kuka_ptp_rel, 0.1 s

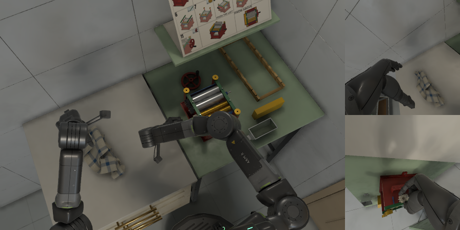R joints 90 7 -120 67 72 -106 12, 485 -215 111, -36 -92 -15, 59 -10 -80, 0, tips -7 34 119, 19 53 123, 7 45 63, -10 43 56, -22 42 51. L joints 89 22 -47 76 48 -103 36, 597 155 387, 0 0 -100, -100 0 0, 96, tips 15 12 123, 21 -106 124, 4 -106 125, -13 -107 122, -28 -104 102. Torso joints 382. Base. Camera 95 93 1329, 36 -21 -91, -56 -83 -3

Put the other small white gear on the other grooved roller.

R: SET_index({index_x -0.5, index_y 1.0, index_z 1.1})
